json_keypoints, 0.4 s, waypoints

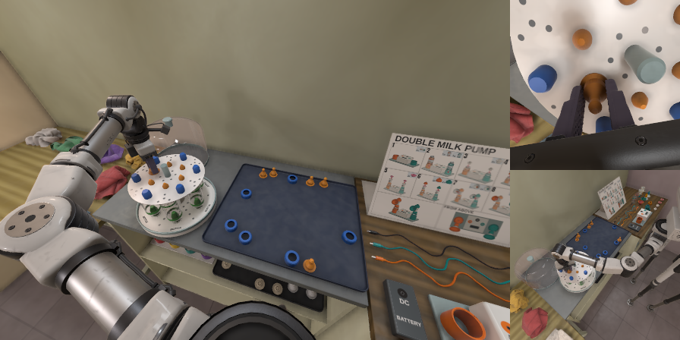R 775 351 184, 0 0 -100, -75 -66 0, 26. Base. Camera 254 -2 626, 75 -2 -66, -3 -100 0
{"arm": {"points": [774.9, 351.1, 303.5, 791.8, 366.2, 183.5, 757.5, 336.1, 183.6]}, "base": [0.0, 0.0, 0.000]}

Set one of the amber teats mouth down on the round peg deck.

{"arm": {"points": [775.3, 351.0, 299.3, 796.7, 370.4, 179.2, 752.5, 331.9, 179.4]}, "base": [-0.4, 0.1, 0.000]}
